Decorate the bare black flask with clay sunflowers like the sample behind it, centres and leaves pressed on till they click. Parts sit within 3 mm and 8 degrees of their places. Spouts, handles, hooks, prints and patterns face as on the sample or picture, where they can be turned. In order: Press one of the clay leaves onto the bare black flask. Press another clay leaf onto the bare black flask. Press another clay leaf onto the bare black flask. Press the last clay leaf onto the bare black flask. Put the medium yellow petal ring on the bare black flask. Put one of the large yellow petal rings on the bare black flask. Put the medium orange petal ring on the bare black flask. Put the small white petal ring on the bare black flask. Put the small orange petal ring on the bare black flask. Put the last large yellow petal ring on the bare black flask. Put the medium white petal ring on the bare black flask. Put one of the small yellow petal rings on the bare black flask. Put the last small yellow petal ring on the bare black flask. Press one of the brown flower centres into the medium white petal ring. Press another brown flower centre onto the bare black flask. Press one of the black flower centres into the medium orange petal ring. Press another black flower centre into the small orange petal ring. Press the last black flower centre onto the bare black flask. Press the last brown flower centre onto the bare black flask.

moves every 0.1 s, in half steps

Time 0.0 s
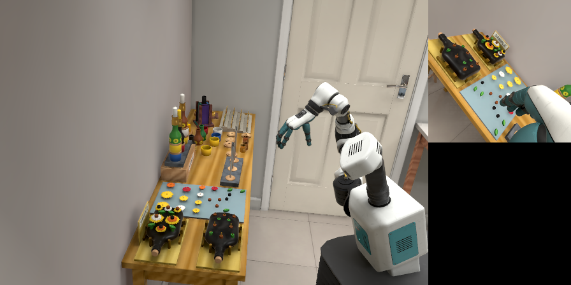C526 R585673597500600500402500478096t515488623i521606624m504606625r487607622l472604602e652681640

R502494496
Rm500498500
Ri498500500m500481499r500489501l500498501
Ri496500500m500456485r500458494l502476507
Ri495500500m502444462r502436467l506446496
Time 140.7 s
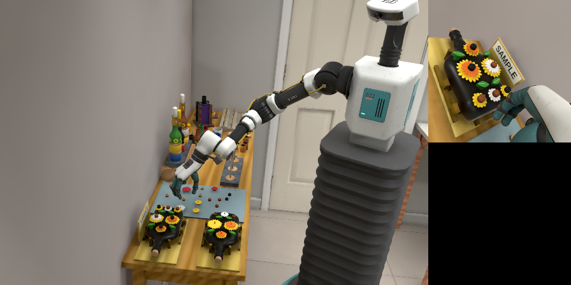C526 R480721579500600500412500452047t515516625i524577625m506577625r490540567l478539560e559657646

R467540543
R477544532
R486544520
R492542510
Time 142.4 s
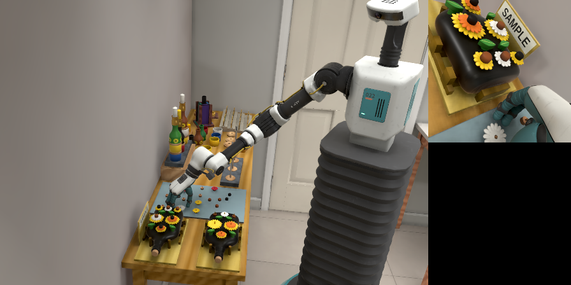C526 R475741585500600500412500452047t515516625i524577625m506577625r490540567l478539560e563668635

hold
hold
Rt500506500i500495500m500495500
hold
Rt500506500i500495500m500495500
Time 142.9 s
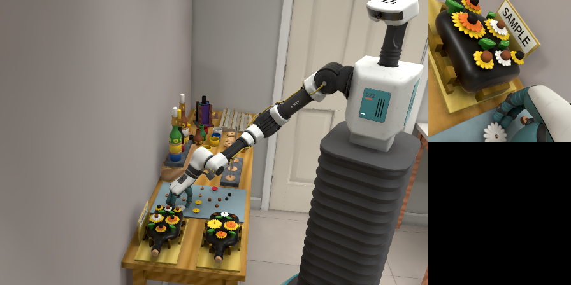C526 R475742585500600500412500452039t515520625i524574625m506574625r490540567l478539560e563668635

Rt500505500i500495500m500495500
Rt500505500i500495500m500495500
Rt500500499i500501500m500498500
Rt500505498i500499499m500499499r500500499l501500499
Rt501510498i499496499m500497499r500500497l501500497
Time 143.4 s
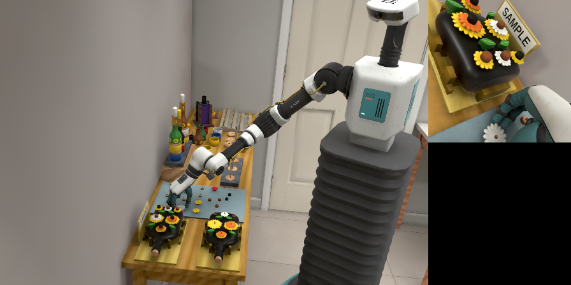C526 R475741585500600500412500452035t515522624i524572625m506571626r490540566l479539560e563668635

R502496498
R502492498m500496499r500500497l501500497
R502486498r500500497l501500497
R502478500r500500497
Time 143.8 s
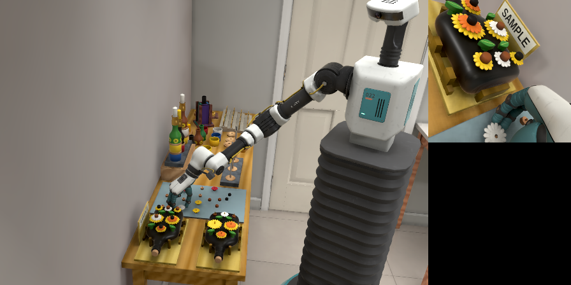C526 R475741585500600500412500452033t515523624i523572625m506571626r490540563l479539557e563668635

R502472500r500500497l500500498
R502464500r500500497l500500498
R504456498
R506442492t500508498r500501497l500501498
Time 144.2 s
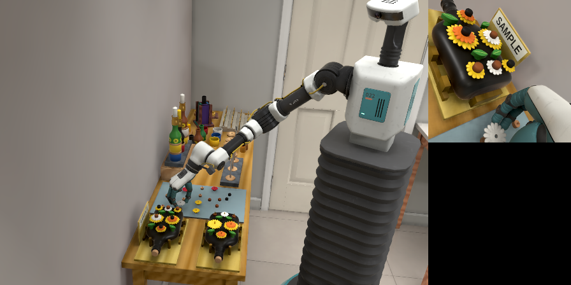C526 R475735585500600500412500452033t515523624i523572625m506571625r490540559l479539554e562664640

R512436486
R522432474
R533434463r499501499l500501499
R543444447
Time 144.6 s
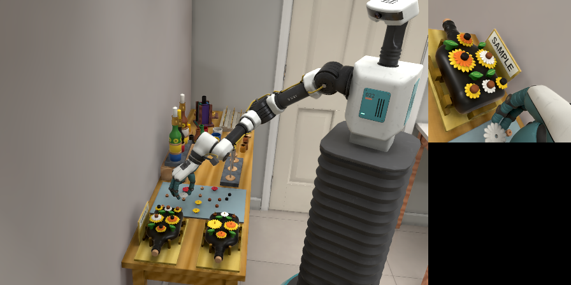C526 R479722581500600500412500452033t515523624i523572625m506571625r490541557l479540552e559656646

R553456433
R561472421r500502499l500501499
R566482415
R568492413500500500500
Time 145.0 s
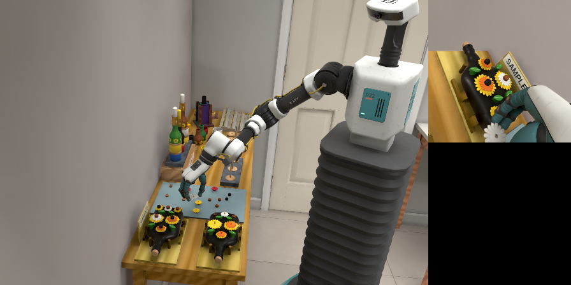C526 R490716566500600500412500452033t515523624i523572625m506571625r490543556l478542551e563665641

R568498415
R563506417
R559510425
R549516439
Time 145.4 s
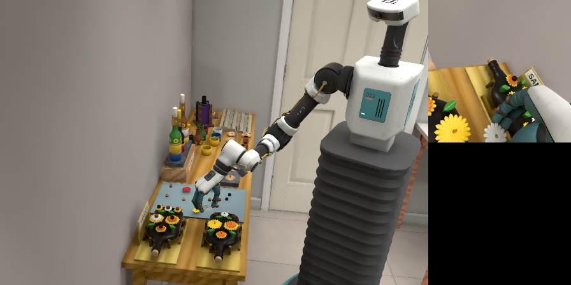C526 R503717550500600500412500452033t515523624i523572625m506571625r490543556l478542551e575680623

R539516453
R527518468
R516516480
R508514490
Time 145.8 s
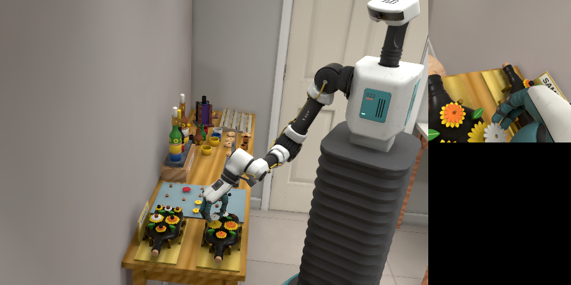C526 R508721543500600500412500452033t515523624i523572625m506571625r490543556l478542551e583685614

R504510496
R502506500
hold
hold
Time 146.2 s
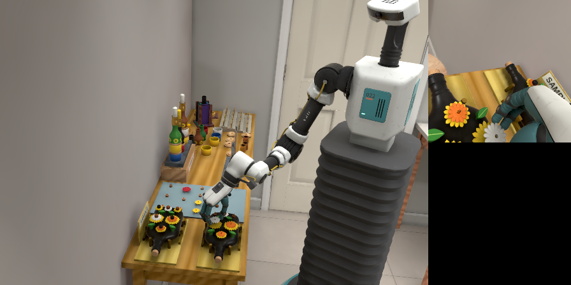C526 R509722542500600500412500452033t515523624i523572625m506571625r490543556l478542551e584685613

hold
R502498500
R502498502
R502500502
R502502500
R502508500
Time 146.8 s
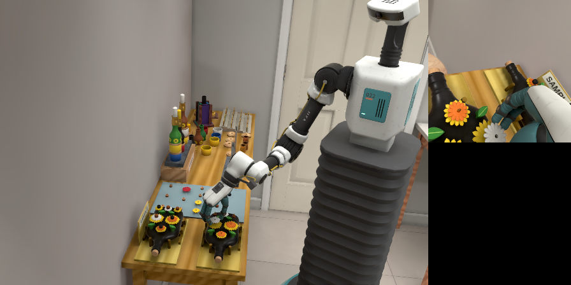C526 R509723542500600500412500452033t515523624i523572625m506571625r490543556l478542551e584685613

R502508498
R502506500t501507499i500495499m499495498
hold
R502498500
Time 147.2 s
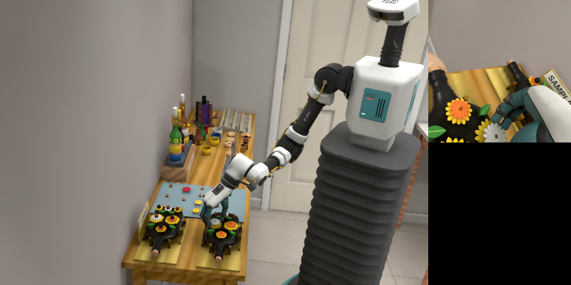C526 R509725543500600500412500452033t515523624i524571625m506570625r490543556l478542551e584686613

hold
hold
Rt500504500i500498500m500498500
Rt500501500i500500501m500500501
Rt500498500i500502500m500502500
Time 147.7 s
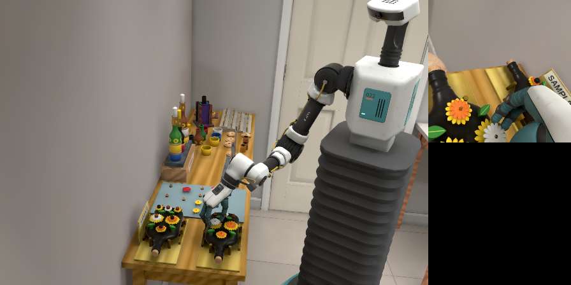C526 R509725542500600500412500452034t515522625i524572626m506571625r490543556l478542551e584686613

Rt500496500i500504500m500503500
Ri500503499m500503499
Rt500498500
hold
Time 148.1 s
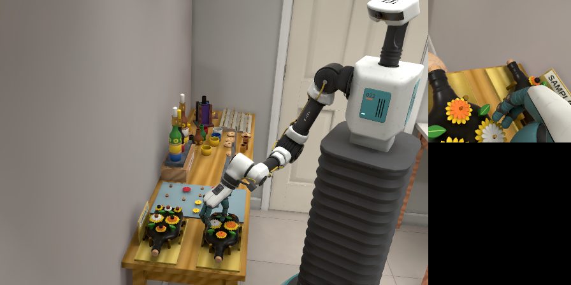C526 R509725543500600500412500452040t515519625i524575625m506574625r490543556l478542551e584686613

Rr500498504l501498502
R502492498
R502484498
R500480502t500504499i499499500m501500500r500499507l500499507
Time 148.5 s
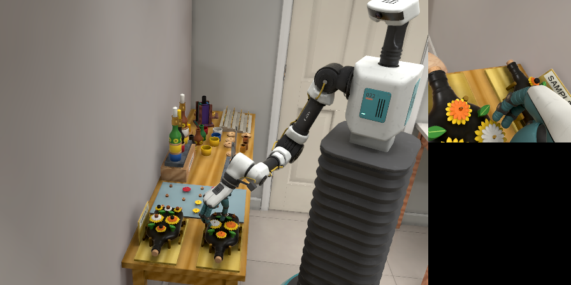C526 R509724542500600500412500452041t515519624i524575625m506574625r490541560l479540553e584685613

R496478510500498500500t501512498i499495500m501496500r500500505l500499505
R492482522500494500500t500505499i500499500m500499500r500500505l500500505
R485484536500488500500t501512498i500494499m500494499r500500499l500501500
R477492552500484500500t499494501i500501500m500501500r500500501l500500502
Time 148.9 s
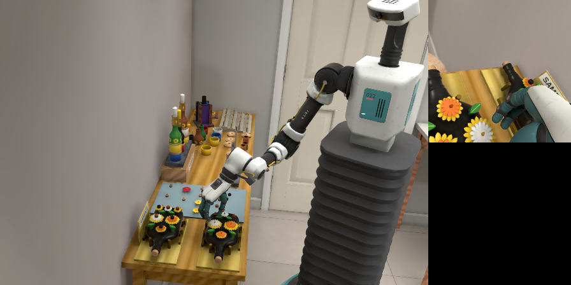C526 R507721546500600500414500449030t516527623i524572625m506572624r490540565l478539558e580683620

R469498567500478500500m500501501
R465506581500474500500
R460514589500472500500
R460524591500472500500
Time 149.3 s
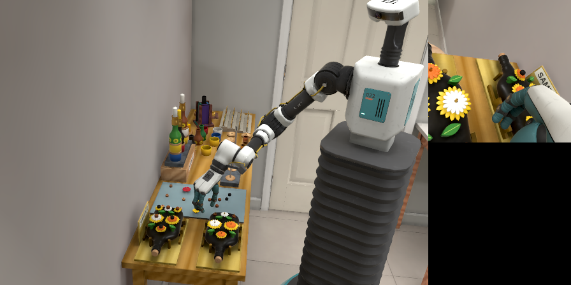C526 R500722562500600500424500435037t515521624i523573625m506573625r490541566l478539560e569669641

R460530585500474500500
R467536575500478500500
R473538562500482500500
R481538544500486500500
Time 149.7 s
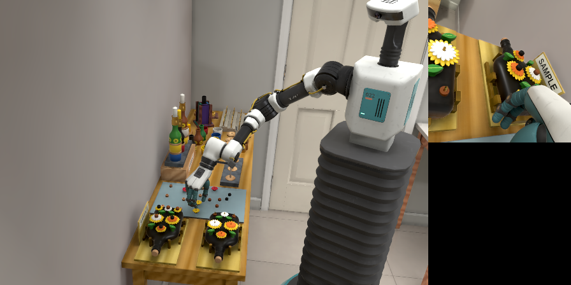C526 R493730578500600500436500423037t515521624i523573625m506573625r490541566l478539560e562656651

R488536528500490500500
R494532514
R500526506
R502518500
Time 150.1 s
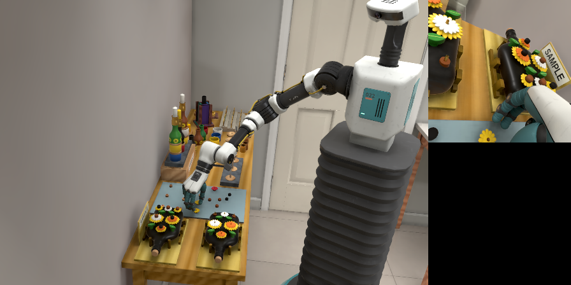C526 R491737582500600500439500421037t515521624i523573625m506573625r490541566l478539560e563658649

hold
hold
hold
hold
R502506498
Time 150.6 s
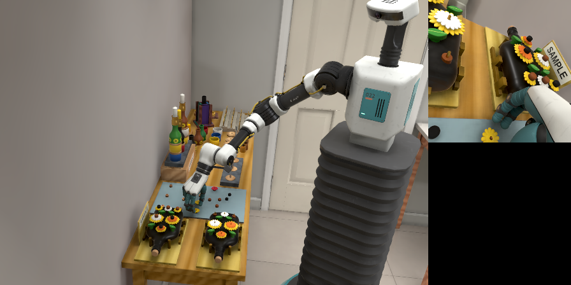C526 R491738582500600500439500421037t515521624i523573625m506573625r490541566l478539560e564660648

R502514498
R502516496
R502510498
hold
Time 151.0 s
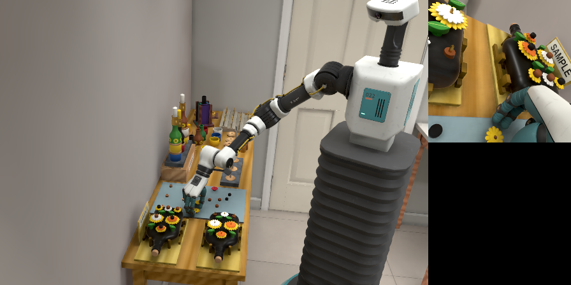C526 R491741582500600500439500421037t515521624i523573625m506573625r490541566l478539560e565663646

hold
hold
Rt500505500i500496500m500495500
hold
Rm500495500
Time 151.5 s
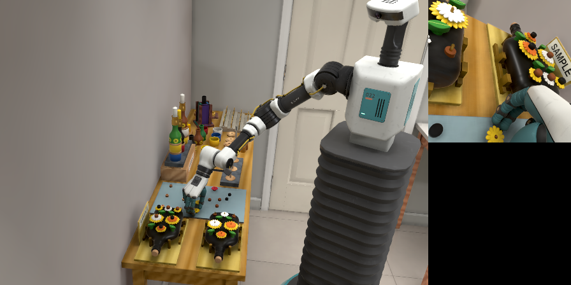C526 R491741582500600500439500421031t515524624i523570625m506569625r490541566l478539560e565663646

Rt500504500i500496500m500495500
Rm500495499
Rt500499500i500496500m500499499
Ri500496500
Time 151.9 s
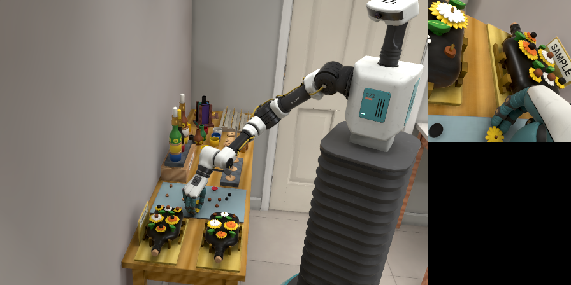C526 R491741582500600500439500421026t515525624i523567625m506566625r490541566l478539560e565663646

Rt500503499i500501500m500498499
Rt501509498i500500499m500496499r500500498l501500498
Rt501508499r500500497
R502494498i500498499l501500497
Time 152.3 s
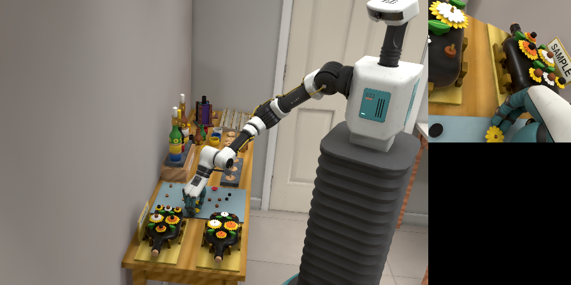C526 R491741582500600500439500421025t515527624i524567625m506566625r490541565l479539559e565663646

R502490498t500505499i500497500m500496499r500500497l501500497
R500484498r500500497
R500476498l500500498
R502468498t500506499r500501497l500501498
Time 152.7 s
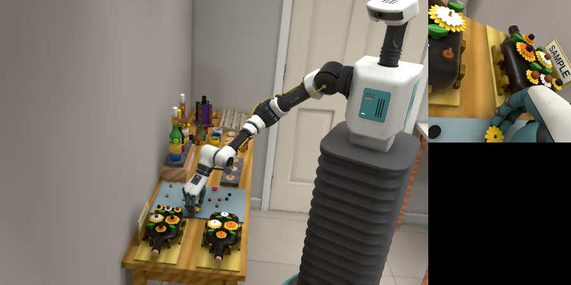C526 R491739582500600500439500421025t515527624i524567625m506566625r490540561l479539555e564661647

R502460500
R508452494l500501498
R516442482m500496499r500501498
R533438461t500507499l500501499
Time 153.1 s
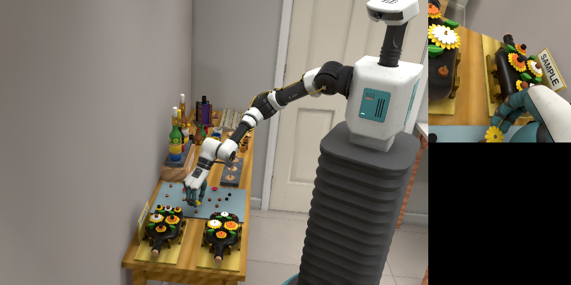C526 R492730580500600500439500421025t515527624i524567625m506566625r490541558l479540553e561653652

R551440435i499497499l500501499
R565450417t500507498
R572464411t500508498r499501499
R561482423m500495498l500500499
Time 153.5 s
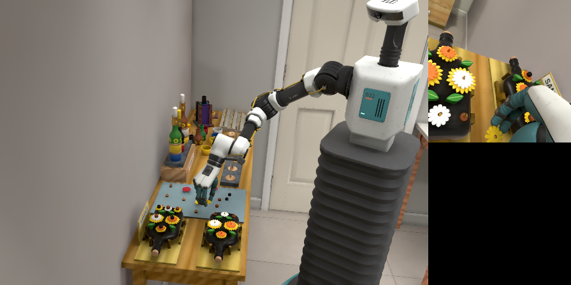C526 R503720566500600500439500421025t515527624i523567625m506566625r490542557l478541552e563657650

R543498445
R523510470500498500500r500501499
R510518488
R504518496
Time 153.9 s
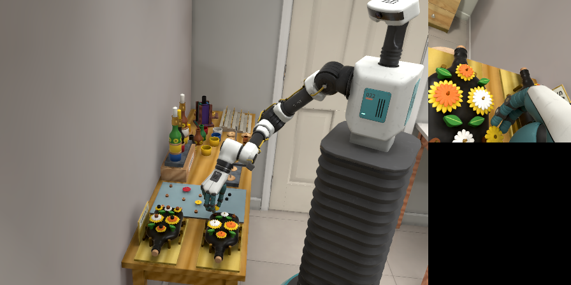C526 R509722558500600500440500420024t515527624i523567625m506565625r490543556l478541551e570668643

hold
hold
hold
R498498500
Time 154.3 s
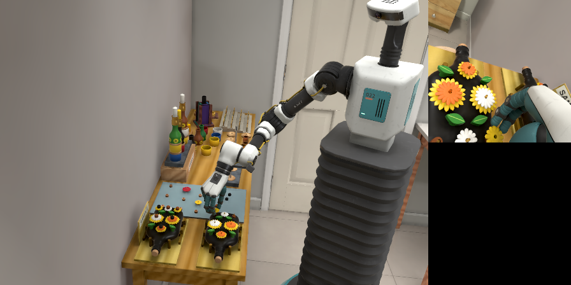C526 R509723558500600500440500420024t515527624i523567625m506565625r490543556l478541551e571669643

hold
R498502500
R500506498
R500508498
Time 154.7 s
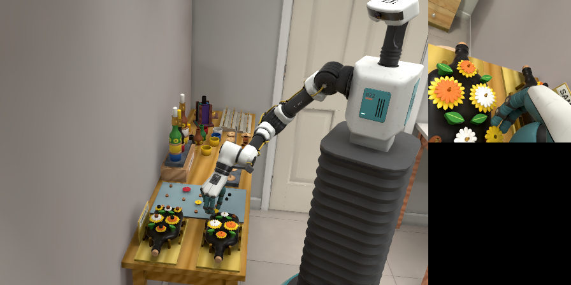C526 R509725558500600500440500420024t515527624i523567625m506565625r490543556l478541551e571669642

R502506498
R502506500
R502506500
hold
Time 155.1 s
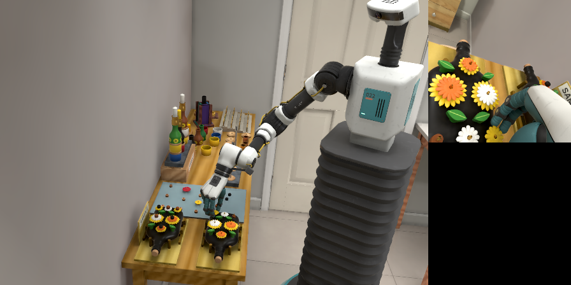C526 R509726559500600500440500420024t515527624i523567625m506565625r490543556l478541551e572670642

R500498498
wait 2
Rt500506499i500498500m500497499
Rt500502500i500499500m500499500
Rt500499500i500501500m500501500
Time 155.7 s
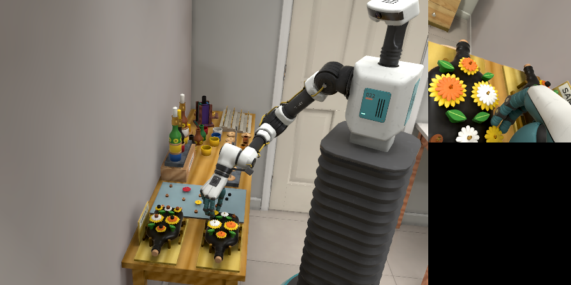C526 R509726559500600500440500420025t515526624i524567625m507566625r490543556l478541551e572671641

Rt500497500i500503500m500503500
Ri500503500m500503500
hold
Rt500499500m500502500r500500503l500499503
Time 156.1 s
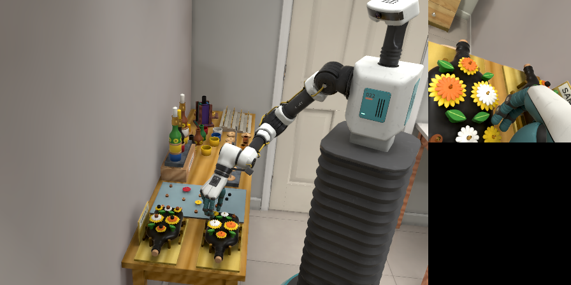C526 R508726559500600500440500420031t515524624i524570625m507569625r490543556l478541551e572671641

Rt500499500m500502500r500498506
R502496498r500499503l501497504
R502490498r500498505l501499505
R502482500t500498500i500503500m500502500r500498504
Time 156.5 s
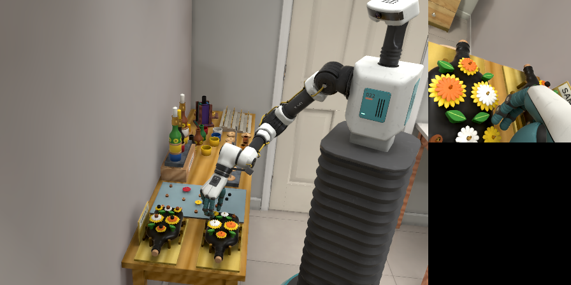C526 R508726559500600500440500420033t515523624i524570625m507571625r490542561l479539556e572670642

R500472502500498500500m500502500
R498468506500494500500t500498500i500502500r500500502l500500502
R496470514500488500500r500500502
R492478522502482500500
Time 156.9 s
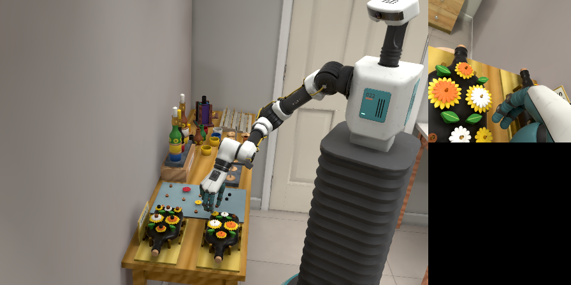C526 R508721560500600500443500418037t515521624i524573625m507573625r490540565l478539559e567664646

R487488532502474500500
R483496540500470500500
R481502548500464500500
R479506552500462500500
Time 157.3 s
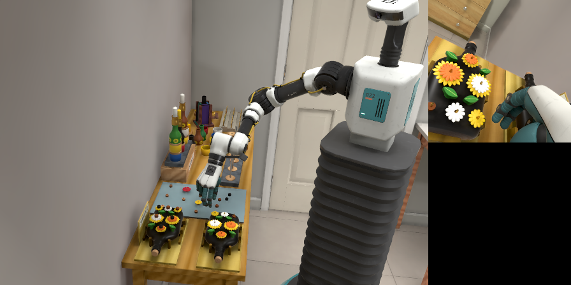C526 R505720568500600500461500408037t515521624i524573625m507573625r490540566l478539560e557647653

R477512552500460500500
R477516552500460500500
R479520550500460500500
R479522552500458500500
